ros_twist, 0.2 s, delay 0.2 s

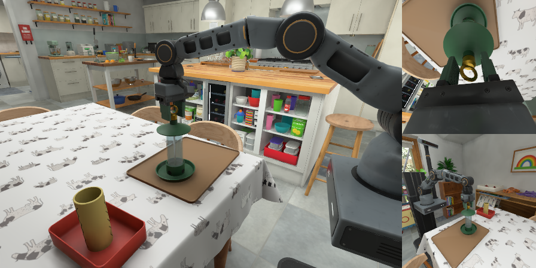R 664 57 228, 1 0 -100, 30 95 0, 46. Camera 290 600 444, 41 -82 -40, -89 -45 1

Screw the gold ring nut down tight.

twist: {linear: {x: 0.001, y: 0.000, z: 0.002}, angular: {x: -0.02, y: 0.01, z: 2.12}}
gripper: {position: 0.013}
